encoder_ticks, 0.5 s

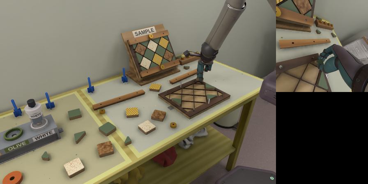R joints -43 49 -24 113 -64 19 133, 505 81 52, 0 -1 -100, 73 -68 1, 13, tips 16 31 124, 24 60 126, 6 59 126, -10 43 56, -22 42 51. Torso joints 724. Base. Camera -203 880 610, 74 -41 -53, -51 -86 -4
1554,2604,1771,3330,1315,2265,3563,13,16,31,124,24,60,126,6,59,126,-10,43,56,-22,42,51,724,0,0,2048

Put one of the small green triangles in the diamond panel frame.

1536,2628,1760,3326,1306,2247,3590,1,17,43,120,23,53,124,6,54,123,-10,43,56,-21,41,52,724,0,0,2048
